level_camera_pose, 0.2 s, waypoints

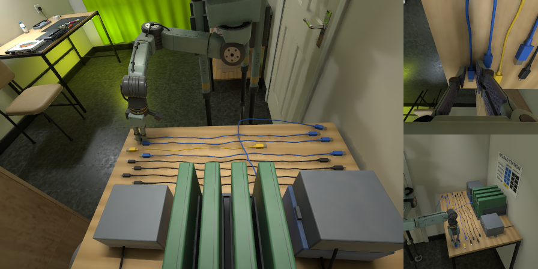R -316 569 534, -25 97 2, -7 0 -100, 21. Camera 592, -8 74 67, 99 11 0
R421642384475597502493500400021

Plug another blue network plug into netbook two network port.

R421642384474596502493500400000
